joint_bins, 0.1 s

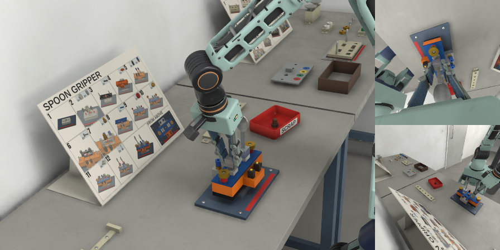R joints -30 23 -6 107 -15 63 135, 427 99 123, -7 -34 -94, 98 -22 0, 23. Torso joints 293. Base. Camera 122 1139 814, 32 -82 -48, -94 -32 -8

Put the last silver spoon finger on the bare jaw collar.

128 129 128 128 128 127 128 25 128 128 128 128
